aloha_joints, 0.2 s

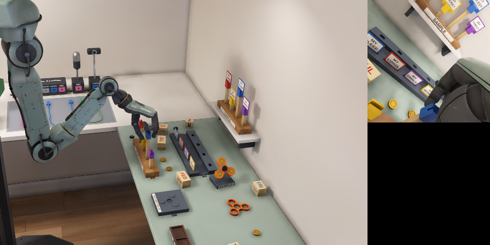R joints -22 -1 135 -23 -93 5, 517 88 920, 14 -21 -97, 99 5 13, 16, tips 19 31 149, 21 81 150, 8 53 91, -13 49 80. Torso joints 612. Base. Camera 388 -1562 1945, 14 85 -50, 99 -13 6
[-0.375, -0.011, 2.356, -0.402, -1.619, 0.090, 0.14, 0.019, 0.031, 0.149, 0.021, 0.081, 0.150, 0.008, 0.053, 0.091, -0.013, 0.049, 0.080, 0.612, 0.000, 0.000, 0.000]

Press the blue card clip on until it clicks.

[-0.334, 0.055, 2.391, -0.334, -1.734, 0.025, 0.14, 0.020, 0.031, 0.149, 0.021, 0.080, 0.150, 0.008, 0.053, 0.090, -0.013, 0.049, 0.079, 0.612, 0.000, 0.000, 0.000]
